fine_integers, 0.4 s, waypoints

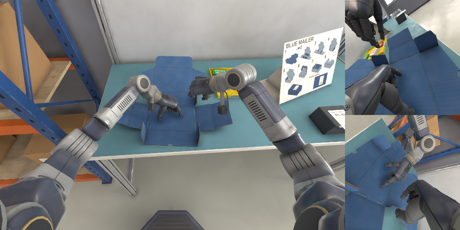R 583 -112 1029, 43 -12 -90, 26 97 0, 16, tips 15 25 124, 15 68 125, 7 44 74, -10 41 66, -22 39 59. L 565 12 914, -8 -3 -100, -27 96 -1, 66, tips 15 9 123, 15 -100 125, 6 -44 74, -10 -40 66, -21 -39 60. Base. Head 0 52. Camera 107 0 1508, 62 0 -79, 0 -100 0
58320,-11197,102903,3533,26618,-840,1616,1509,2477,12399,1518,6803,12526,653,4382,7410,-979,4052,6581,-2161,3936,5923,56489,1183,91415,4230,-30321,254,6626,1477,946,12307,1504,-9997,12524,605,-4362,7430,-977,-4000,6610,-2145,-3908,5994,0,0,0,33,9028

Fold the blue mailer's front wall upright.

49263,-10846,103195,3312,28440,-526,1615,1514,2499,12477,1507,6806,12522,648,4385,7424,-980,4052,6539,-2079,3859,5988,56293,1513,90175,4261,-30215,-227,5076,1678,547,12407,1507,-8870,12768,604,-4367,7507,-981,-4004,6535,-2136,-3908,6032,-4,-5,3,24,9024
